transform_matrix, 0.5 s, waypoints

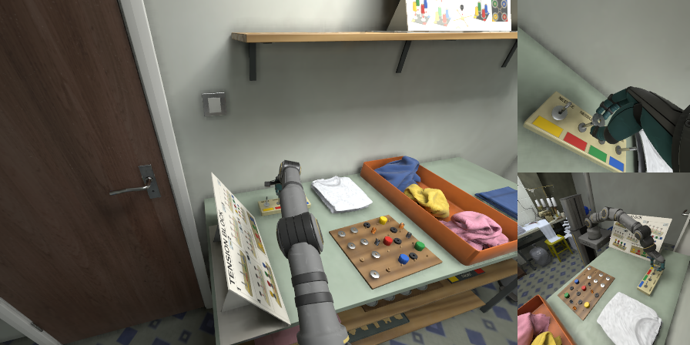R 701 -145 888, 0 0 -100, 98 -21 0, 21, tips 12 23 104, 20 56 105, 5 57 105. Base. Camera 26 135 1483, 80 -22 -56, -27 -96 0
matrix: 0.215 0.977 0.001 0.701 0.977 -0.215 0.002 -0.145 0.002 0.001 -1.000 0.888; gripper: 0.021; thumb: 0.012 0.023 0.104; index: 0.020 0.056 0.105; middle: 0.005 0.057 0.105
base: 0.000 0.000 0.000

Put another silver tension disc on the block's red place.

matrix: 0.226 0.974 0.002 0.701 0.974 -0.226 0.002 -0.145 0.002 0.001 -1.000 0.884; gripper: 0.007; thumb: 0.014 0.033 0.101; index: 0.020 0.051 0.105; middle: 0.005 0.052 0.103
